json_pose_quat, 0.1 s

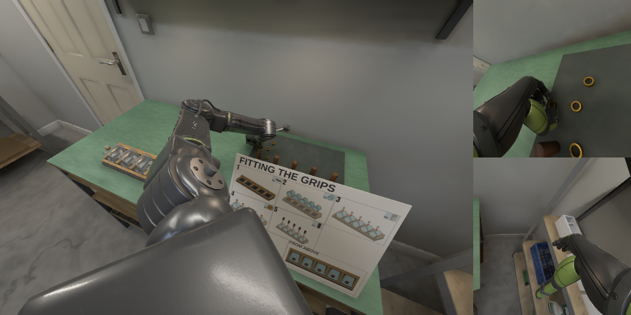R 506 -189 505, 0 0 -100, 100 0 0, 96, tips 15 -12 123, 21 106 124, 4 106 125, -13 107 122, -28 104 102. L 412 626 7, 1 -1 -100, -9 -100 1, 6, tips 18 -32 105, 18 -61 107, 6 -43 71, -10 -40 63, -21 -39 57. Base. Head 66 46. Camera 55 75 615, 28 63 -72, 91 -41 0
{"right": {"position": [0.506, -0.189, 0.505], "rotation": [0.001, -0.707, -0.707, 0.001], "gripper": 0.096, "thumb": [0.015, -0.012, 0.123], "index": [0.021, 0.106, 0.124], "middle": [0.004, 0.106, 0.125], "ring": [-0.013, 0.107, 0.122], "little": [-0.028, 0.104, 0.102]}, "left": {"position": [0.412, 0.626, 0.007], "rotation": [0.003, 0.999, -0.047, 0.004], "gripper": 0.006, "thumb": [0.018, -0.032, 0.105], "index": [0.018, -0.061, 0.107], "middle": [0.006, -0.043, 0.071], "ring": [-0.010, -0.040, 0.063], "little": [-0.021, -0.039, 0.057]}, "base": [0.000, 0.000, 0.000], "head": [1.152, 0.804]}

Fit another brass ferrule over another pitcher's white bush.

{"right": {"rotation": [0.000, -0.707, -0.707, 0.001]}, "left": {"gripper": 0.000, "thumb": [0.018, -0.035, 0.104], "index": [0.019, -0.055, 0.105], "middle": [0.006, -0.043, 0.069], "ring": [-0.010, -0.040, 0.061], "little": [-0.021, -0.040, 0.055]}, "head": [1.150, 0.803]}
